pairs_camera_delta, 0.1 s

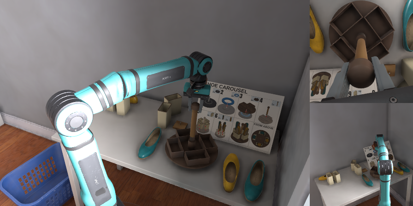R 183 27 1178, 0 84 54, -96 -14 23, 37. Camera 925, 0 -85 -53

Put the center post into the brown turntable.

position x=-1 y=+1 z=-2 rotation rx=-0.1 ry=+30.4 rz=+19.3 grip=-12
